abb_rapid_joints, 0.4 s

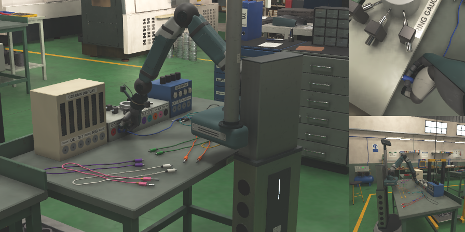R joints -28 36 118 8 117, 507 261 30, 20 71 -67, 19 -70 -68, 0, tips 13 36 105, 19 56 107, 6 45 62. Torso joints 665. Base. Camera -1356 1536 767, 73 -62 -28, -65 -76 0
MoveAbsJ [-27.6,35.5,118.0,8.5,117.0], vmax, fine, tool0;
g_MoveTo 0.0;
Set_thumb [13.2,35.7,104.7];
Set_index [18.7,56.1,106.7];
Set_middle [6.4,44.9,62.1];
Set_torso [665.2];
Set_base [0.0,0.0,0.0];

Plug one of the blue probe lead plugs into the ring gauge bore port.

MoveAbsJ [-27.8,34.8,119.0,7.8,117.0], vmax, fine, tool0;
g_MoveTo 5.3;
Set_thumb [13.1,30.8,105.3];
Set_index [18.6,60.5,106.8];
Set_middle [6.3,45.6,61.4];
Set_base [0.5,0.0,-0.1];
